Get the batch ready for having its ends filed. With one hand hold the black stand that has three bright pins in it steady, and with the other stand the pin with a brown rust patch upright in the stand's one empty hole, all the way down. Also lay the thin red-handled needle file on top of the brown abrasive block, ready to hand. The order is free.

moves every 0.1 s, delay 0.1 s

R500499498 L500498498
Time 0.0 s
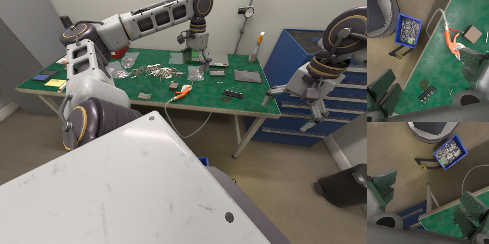C551 R581576317500600500440500580112e615533223 L514582399499600499440500580112e424543358

R500500498 L500500498
R500506499e499508502 L500505499e502506501
R500513499e499516502 L499512499e502514501
R500519498e499521502 L499519499e502518501
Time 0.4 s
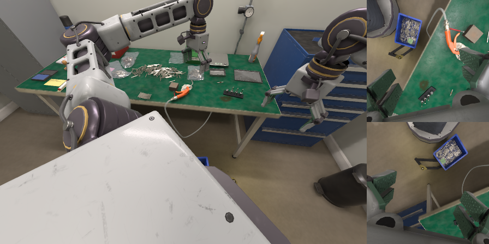C551 R581577317500600500440500580112e615532224 L514583399499600499440500580112e425542359

R500521499e499522502 L500522499e501519501
R500521498e499521502 L500521498e502519501
R499519498e499521502 L500518498e502519501
R499518498e499520502 L500516498e502518501
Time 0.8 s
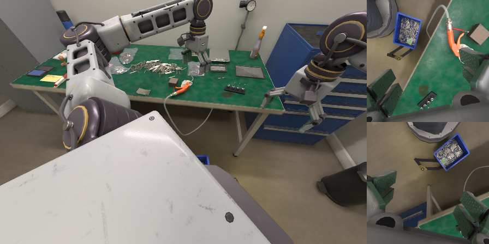C551 R581578317500600499440501580112e616532223 L514584399499600499440500580112e424542358

R500516499e499519502 L499516498e502517501
R500515499e499518502 L499515499e502516501
R499514498e499517502 L500514499e502515501
R500514498e499517502 L500514499e502514501
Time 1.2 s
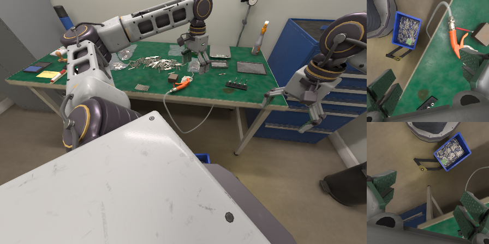C551 R581578317500600500440501580112e616533224 L514584399499600499440500580112e424543358

R500514499e499516502 L500513498e502514501
R500513499e498515502 L500512498e502513501
R500515498e499518502 L499515499e502516501
R500517498e499519502 L499515499e502517501
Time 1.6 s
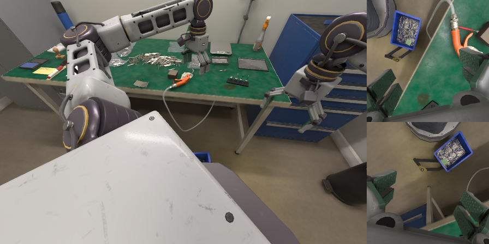C551 R581578317500600499440501580112e616533224 L514584399499600499440500580112e424542359

R500514499e498517502 L500514498e502516501
R499507499e498514502 L500507499e503513501
hold
hold
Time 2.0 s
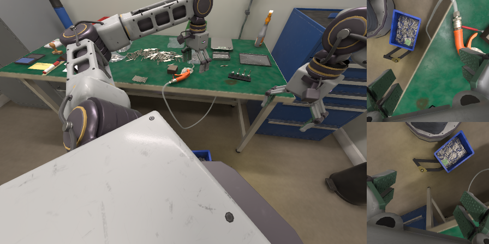C551 R581576317500600499440501580112e615532224 L514582399499600499440500580112e424542358

hold
L500499498
hold
L497498503500498500468
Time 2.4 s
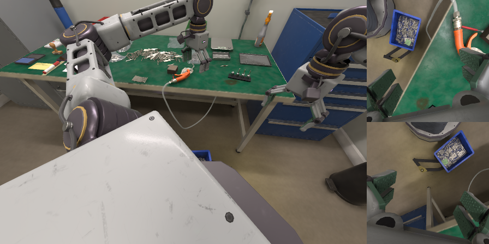C551 R581576317500600499440501580112e615533224 L514582399499600499440500580112e425543359

L489498512501495500500
L480498522501490499500
L473498531501484499500
L468497536501479500500
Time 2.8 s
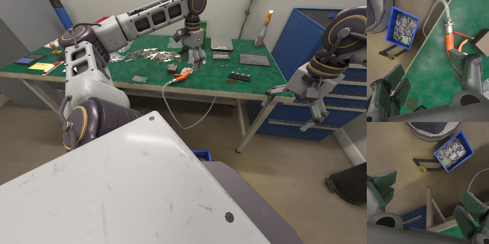C551 R581576317500600499440501580112e615533224 L508582407500600500431500573080e423544358

L466497539500477500500
L467498539500477500500
L469501537501478501500
L472506532501481501500
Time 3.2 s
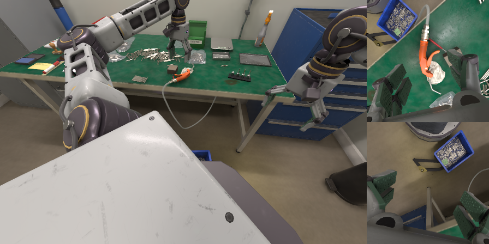C551 R581576317500600500440501580112e615533224 L494582424500600499411501545080e422546357

L477512527501485500500
L482516520501489500500
L488516513501493500500
L493512507501496501500
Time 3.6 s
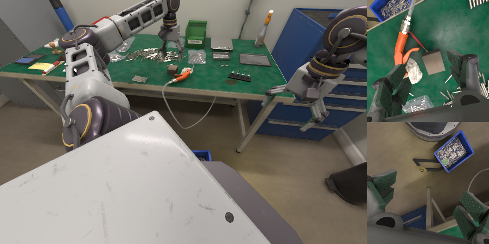C551 R581576317500600499440501580112e615533223 L484588435500600499403501526080e422546357

L497505502
L500500499501500500500
L500498498
hold
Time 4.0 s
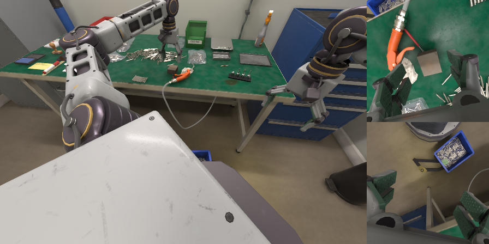C551 R581576317500600499440501580112e615533224 L483591437500600500403500523080e422546357

hold
hold
L500497498
L500496497
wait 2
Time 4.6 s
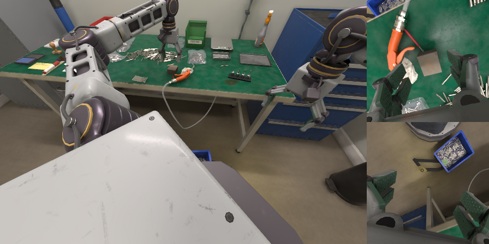C551 R581576317500600499440501580112e615533224 L483591437500600500403500523080e422546357

L501512504500500500490
L502525509
L501529509
L500527506
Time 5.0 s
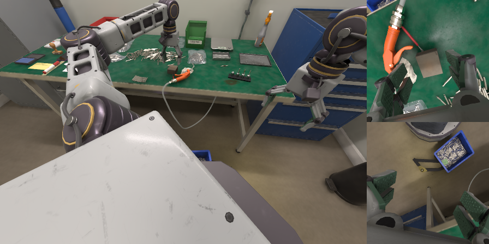C551 R581576317500600500440501580112e615533224 L484596439500600500403500523070e424546358

L500523503
L500518500
L499510499
L499502498
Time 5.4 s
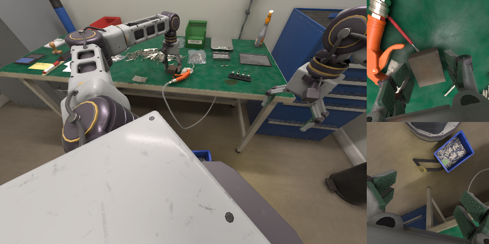C551 R581576317500600499440501580112e615533223 L484607441500600500403500523070e425547359

hold
L500497499500500500472
hold
hold
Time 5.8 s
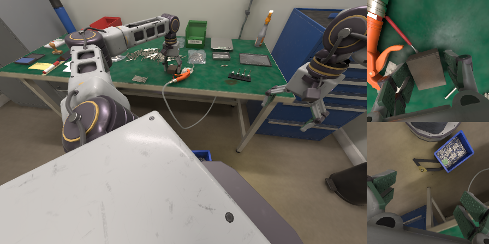C551 R581576317500600499440501580112e616533223 L484608441500600500403500523070e425547359

hold
hold
hold
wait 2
L501492500500497500500
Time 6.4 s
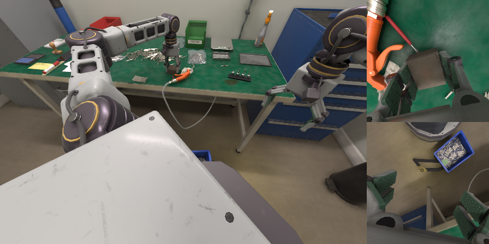C551 R581576317500600499440501580112e615533223 L484608441500600500403500523052e425547359

L502487503500494500500
L505489508500489499500
L507494511501485500500
L508497513501483500500
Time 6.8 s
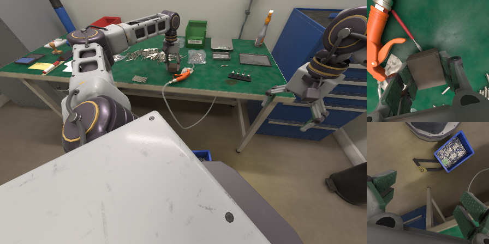C551 R581576317500600499440501580112e616533223 L485606443500600499401500514052e427546360

L508498513501483500500
L506500510500487500500
L504500506501491500500
L501503502501495500500
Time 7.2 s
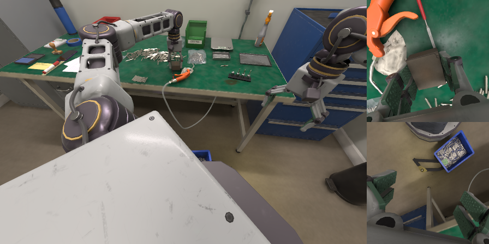C551 R581576317500600499440501580112e615533223 L488606449500600500401500490052e435544363

L500506500500498499510
hold
L500499498
hold
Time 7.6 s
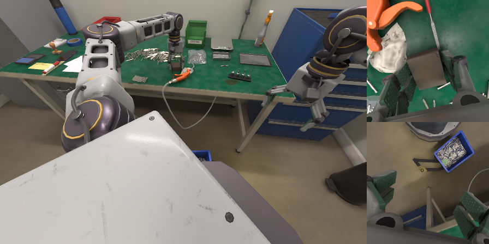C551 R581576317500600499440501580112e615533223 L489609450501600500401501485062e436544364

L499497498
L499488497
L499479494
L497480486
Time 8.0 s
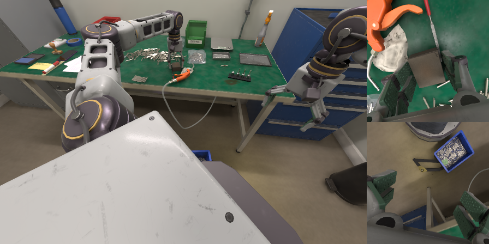C551 R581576317500600499440501580112e615533223 L488606450501600500401501485062e436544363

L493487477
L491493473
L491497472
L492499476
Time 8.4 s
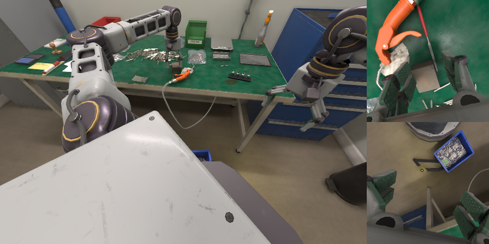C551 R581576317500600499440501580112e616533224 L486601440501600501401501485062e426546360

L494499481
L497499489
hold
L500498498
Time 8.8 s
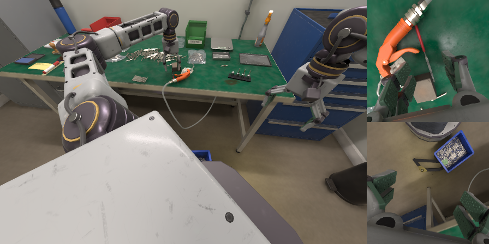C551 R581576317500600499440501580112e616533224 L484602434501600500401501485062e419549356

hold
L500498498500500500460
L499499499500500501460
L499501499500500501460
L500502498500500500464
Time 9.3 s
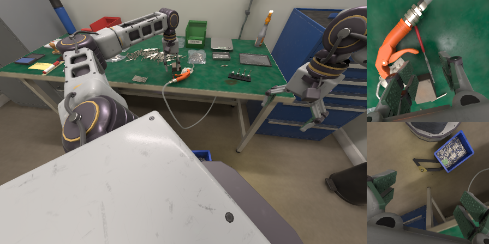C551 R581576317500600499440501580112e615533224 L483602434500600500401500485043e420549356

L500502498
L499502498
L499503498
L500503498
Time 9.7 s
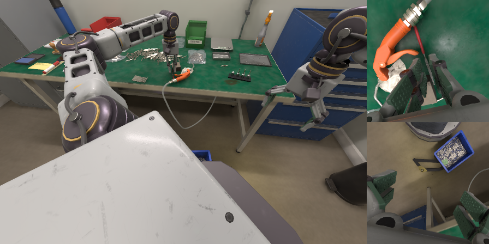C551 R581576317500600499440501580112e615533224 L483604434500600500401500485016e419549356

L500503499
L500503499
L499503499
L499503498
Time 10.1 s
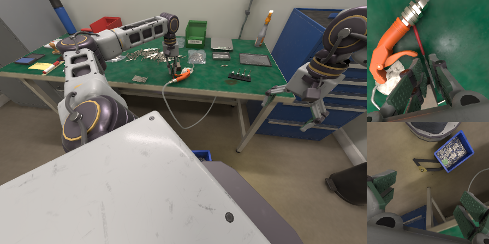C551 R581576317500600499440501580112e615533224 L483606434500600500401500485016e419549356

L500503498
L500502499
L500502499
L500503499
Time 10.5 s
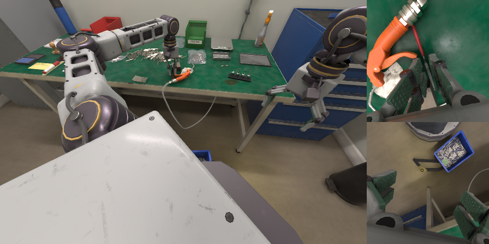C551 R581576317500600499440501580112e615533224 L483608434500600500401500485016e419549356

L500503499
L500503499
L500502498
L500498499
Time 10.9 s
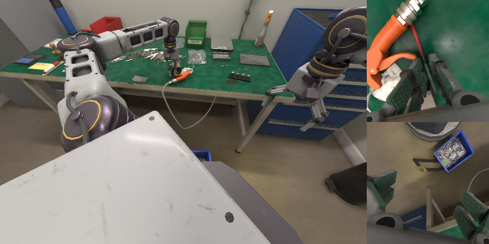C551 R581576317500600500440501580112e615533224 L483610434500600500401500485016e419549356

hold
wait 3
L500498498
L500498498500500500496
L500499498
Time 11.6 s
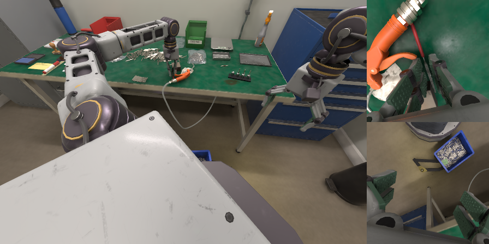C551 R581576317500600499440501580112e615533224 L483610434500600500401500485016e419549356

L500499499501499500487
hold
L499499499500500500500
hold
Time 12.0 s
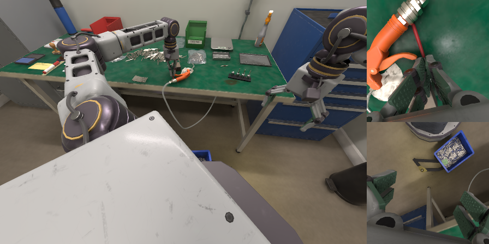C551 R581576317500600499440501580112e615533224 L483610434500600500401500484005e419549356

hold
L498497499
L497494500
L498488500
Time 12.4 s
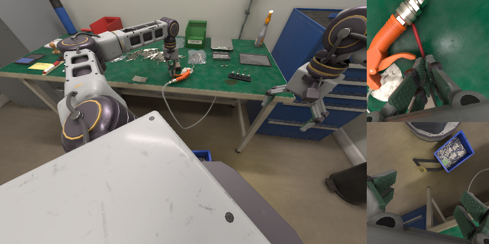C551 R581576317500600499440501580112e615533224 L483610434500600500401500484005e419549356

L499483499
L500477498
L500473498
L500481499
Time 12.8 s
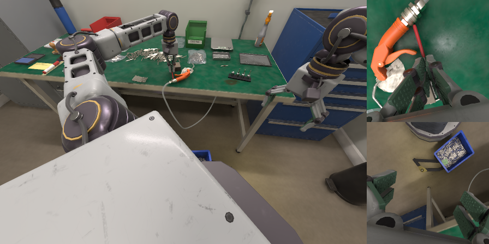C551 R581576317500600499440501580112e615533224 L483602434500600500401500484006e419549355

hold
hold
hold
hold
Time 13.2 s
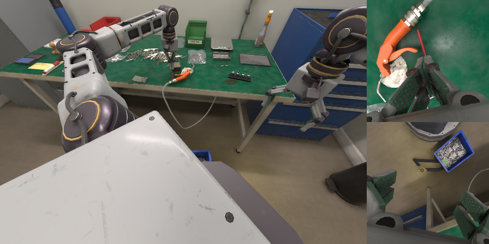C551 R581576317500600499440501580112e615533224 L483600434500600500401500485000e419549356

hold
L500507497500501500516
L500516497500502500500
L500518498
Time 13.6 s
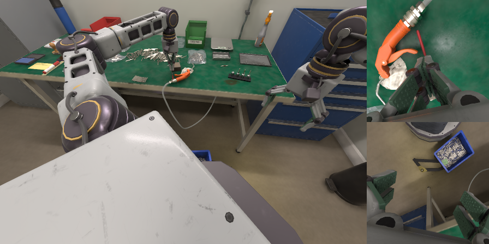C551 R581576317500600500440501580112e615533224 L483602434500600500401500486004e419549356

L500515498
L500507498
L500501499
L500498499
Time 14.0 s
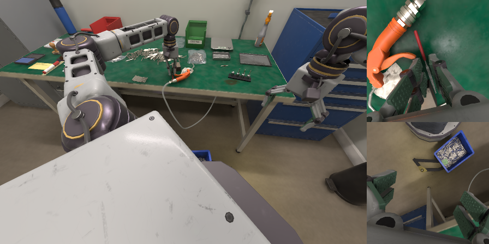C551 R581576317500600499440501580112e615533224 L483608434500600500401500486016e419549355

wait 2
L500499499
L500501499501500499500
L500503499
L499502499
L499502499
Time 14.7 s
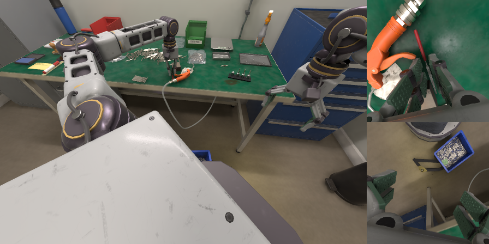C551 R581576317500600499440501580112e615533224 L483610434500600500401500486016e419550355

L500502499
L500498499
hold
hold
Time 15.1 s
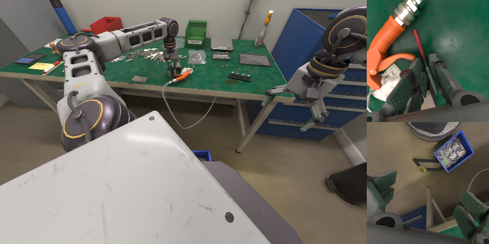C551 R581576317500600500440501580112e615533224 L483610434500600500401500486016e419550356

hold
L500498498
hold
L500498498500500500496
hold
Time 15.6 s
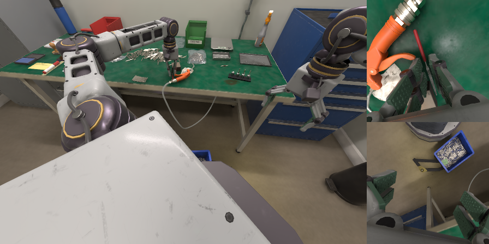C551 R581576317500600499440501580112e615533224 L483610434500600500401500486016e419550355

L500499499500500500486
hold
hold
hold
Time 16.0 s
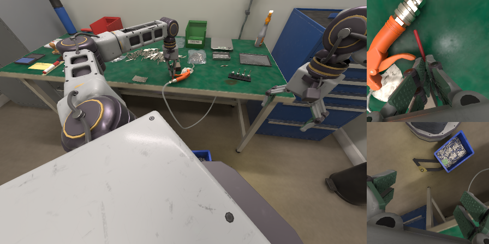C551 R581576317500600499440501580112e615533224 L483610434500600500401500486005e419550355

L499498499
L498497499
L497495500
L498489500
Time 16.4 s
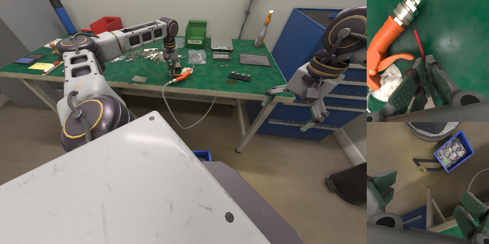C551 R581576317500600499440501580112e615533224 L482610434500600500401500486005e419550355

L499483499
L500477498
L500473499
L500480499
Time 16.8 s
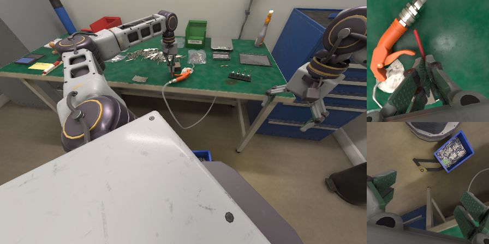C551 R581576317500600499440501580112e615533224 L482603434501600500401501486005e418549355

hold
hold
hold
L503498512
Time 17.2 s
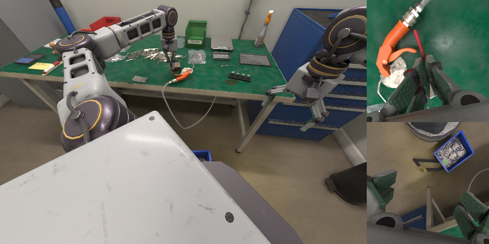C551 R581576317500600499440501580112e615533224 L482600434500600500401500486005e419549355

L507498525
L511499533
L511500535
L508500529501499501500
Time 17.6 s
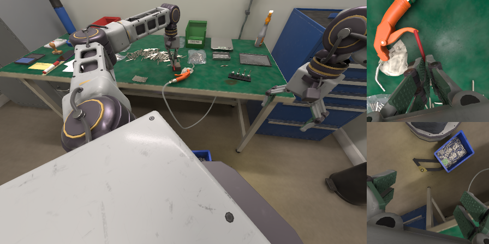C551 R581576317500600499440501580112e615533223 L486600446501600499401500486005e428546360

L506500520
L503502510
L500505502501500500518
L499503499
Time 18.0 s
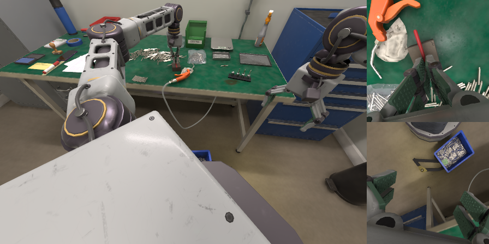C551 R581576317500600499440501580112e615533223 L488602454500600500401500485005e440544365

hold
hold
L500496498
L500485494
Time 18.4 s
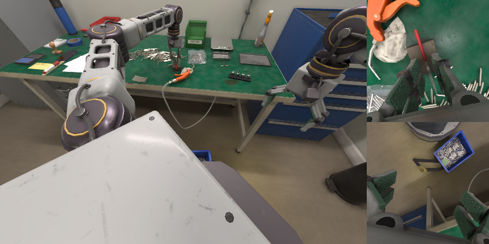C551 R581576317500600499440501580112e615533223 L488602454500600500401500485024e440544365

L499474489
L498472486
L497477486
L499486491
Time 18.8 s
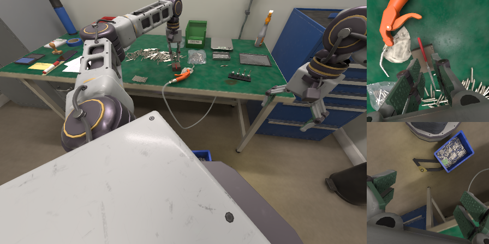C551 R581576317500600499440501580112e615533224 L487593450500600500401500485024e436543363

L500494496500500500500
hold
hold
R500500505499507505460 L512490495500505500526e509492502
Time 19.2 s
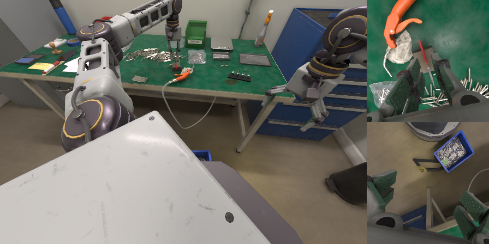C551 R581576317500600499440501580112e615533223 L487591448500600500401500485024e434543363

R500502513499514510460 L525482492501511500500e514489504
R501504519498518514460 L535481490502519499500e516492505
R501505522498522516464 L538488489503525499500
R501505524498524517500 L537493489504528499500
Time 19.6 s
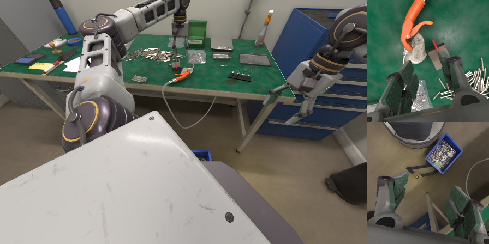C551 R581577324484599498460495591069e614536227 L499585445501600502400501507050e437540364

R501505524498524517500 L535495490504529499500
R500505524499523517500 L534495490503529498500
R501505524500523517500 L535496489503529498500
R501505525501524517500 L534496490503528498500
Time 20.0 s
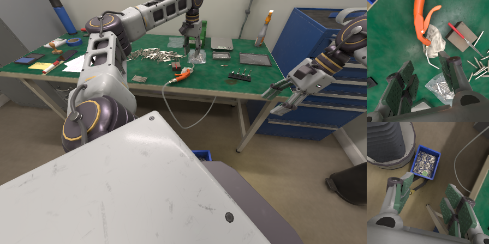C551 R582580336459591506497492600063e611544232 L515584441505600506413501550050e442539365

R501504525503524517500 L534496490503528497500
R501504525505524516500 L534496490503529497500
R502504526506524516500 L534496489502529497500e519495503
R502504526508524516500 L535496489502529496500
